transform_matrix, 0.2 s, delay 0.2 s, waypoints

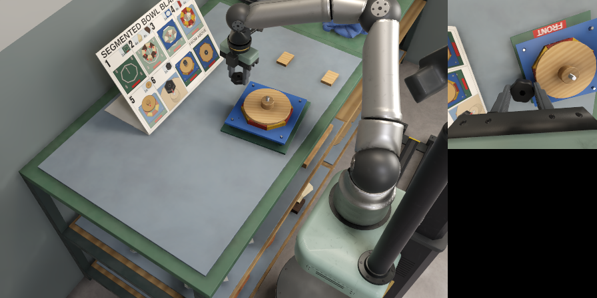R 532 -166 138, 0 0 -100, -100 8 0, 42. Camera -18 739 1162, 34 -50 -80, -84 -55 -1
matrix: -0.080 -0.997 0.000 0.532 -0.997 0.080 -0.004 -0.166 0.004 0.000 -1.000 0.138; gripper: 0.042

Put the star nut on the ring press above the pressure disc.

matrix: 0.588 -0.809 -0.003 0.464 -0.809 -0.588 0.000 -0.164 -0.001 0.003 -1.000 0.142; gripper: 0.033
